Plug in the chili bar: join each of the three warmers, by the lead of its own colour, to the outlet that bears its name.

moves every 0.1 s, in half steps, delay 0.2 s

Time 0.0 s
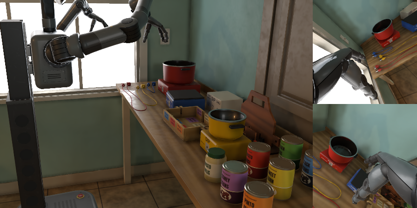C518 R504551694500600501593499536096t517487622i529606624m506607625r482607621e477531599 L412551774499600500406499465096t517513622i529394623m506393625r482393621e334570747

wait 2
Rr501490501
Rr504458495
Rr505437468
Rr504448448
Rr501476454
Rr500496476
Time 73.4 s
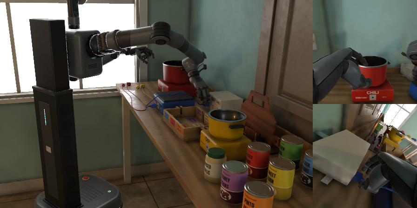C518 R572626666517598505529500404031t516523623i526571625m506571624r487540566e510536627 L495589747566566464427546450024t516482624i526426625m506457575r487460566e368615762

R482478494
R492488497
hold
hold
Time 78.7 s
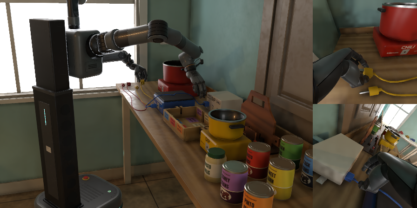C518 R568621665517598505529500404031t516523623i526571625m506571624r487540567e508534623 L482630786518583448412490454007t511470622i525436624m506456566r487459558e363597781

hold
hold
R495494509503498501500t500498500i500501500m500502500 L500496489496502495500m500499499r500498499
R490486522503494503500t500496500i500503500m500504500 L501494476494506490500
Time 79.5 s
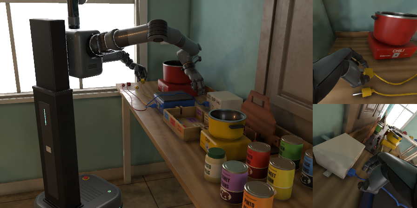C518 R564616673514598511537506407038t516520623i526574625m506574624r487540567e507533622 L482628777524577441408498461008t513470623i525436624m506455563r486457556e359601779

R457462579515472511500 L504478407483524459500
R450472577516472513500 L504478407483524459500
R441484577517470515500 L504480407481524460500
R432492572515468515500e501492508 L505480409481522460500t512465484i497535482
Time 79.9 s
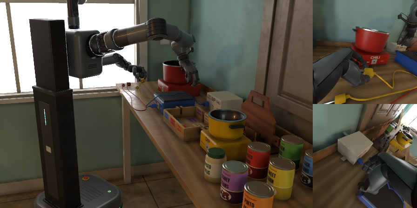C518 R553608693501597526556521420038t516519623i526574625m506574624r487540567e507531622 L483622754533558426406525478008t514470623i525436624m506455563r486457556e356608771

R425498564516468517500e500494506 L505482418485520463500
R421500559516468517500e499494503 L503484429488518470500
R414502549514468518500 L503490449491514478500
R409502542513468521500 L502494469494508485500
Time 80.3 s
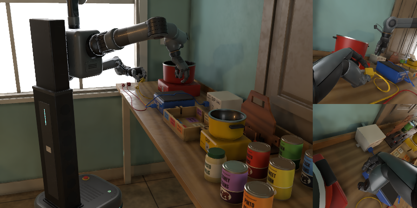C518 R538607706484593534568535436038t516519623i526574625m506574624r487540567e507530623 L484618738534542416411544486009t517471623i525435624m506455563r486457556e359616761

R407502537511470521500 L500496485
R405502533509470520500 L500498496
R404502534509468520500
R406500535509470520500
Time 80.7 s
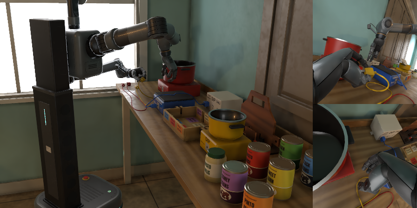C518 R518607714464586535575549456038t516519623i526574625m506574624r487540567e507530624 L484617733533538414414549488009t518471623i525435624m506455563r486457556e360618758

R416502533507472521500
R426502531505476517500
R447500524504482514500
R468500518503490507500
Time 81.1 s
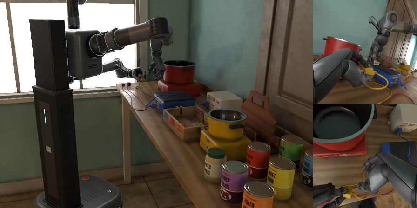C518 R497607722444578528574562476038t516519623i526574625m506574624r487540567e509531628 L484617733533538414414549488009t518471623i525435624m506455563r486457556e360618758

R486500508502496504500
hold
hold
hold
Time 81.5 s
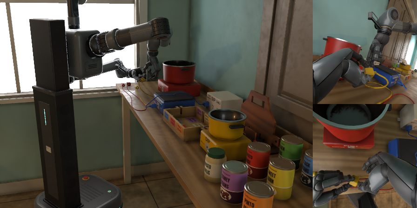C518 R494607724441576527573564479038t516519623i526574625m506574624r487540567e510531631 L484617733533538414414549488009t518471623i525435624m506455563r486457556e360618758

R499502503500498504500
R496506506498496510500
R493512509495494515500e507500521
R488518512494494518500
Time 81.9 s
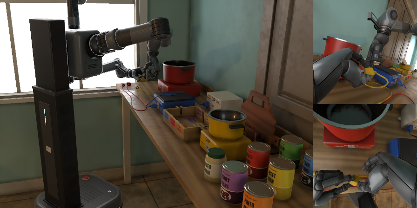C518 R494608724438574526571567479038t516519623i526574625m506574624r487540567e511532631 L484617733533538414414549488009t518471623i525435624m506455563r486457556e360618758

R484522513494494518500
R481524512495496515500
R480520510497498508500
R481518506499498503500
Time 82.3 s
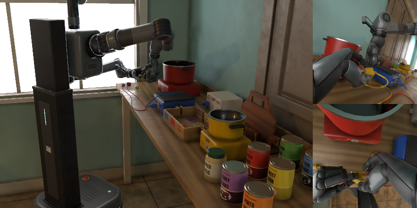C518 R490612727428567520564574479038t516519623i526574625m506574624r487540567e513533638 L484617733533538414414549488009t518471623i525435624m506455563r486457556e360618758

R484512504
R490508502 Lt507465484
hold
L500500500
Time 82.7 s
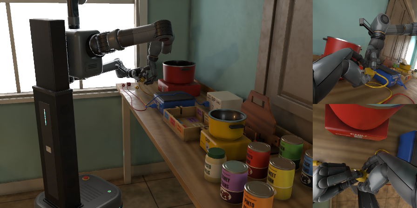C518 R487615728427566519563575479038t516519623i526574625m506574624r487540567e514534640 L484617733533538414414549488009t518471623i525435624m506455563r486457556e360618758

hold
hold
Rt500505501i499495500m500495500
hold
Ri499494500m500495500
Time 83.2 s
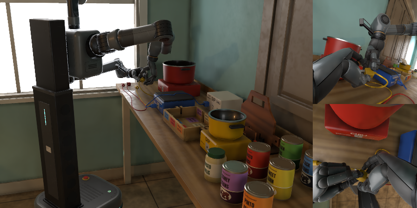C518 R487615728427566519563575479037t516520623i526573625m506574624r487540567e514534640 L484617733533538414414549488009t517471623i525435624m506455563r486457556e360618758

Rt500505500i499494500m500495500
Rt500506500i499494500m500495500
Ri500499500m500495500
Rt500500499m500495500
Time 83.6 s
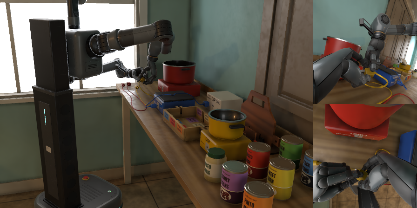C518 R487615728427566519563575479024t516526624i525567625m506567625r487540567e514534640 L484617733533538414414549488009t517471623i525435624m506455563r486457556e360618758

Rt502519494i499489497m500492497r500500499
Rt504536485i498479493m500484493r500500497
Rt505537485i498479493m500484492
Rt505536485m500484492r500500497
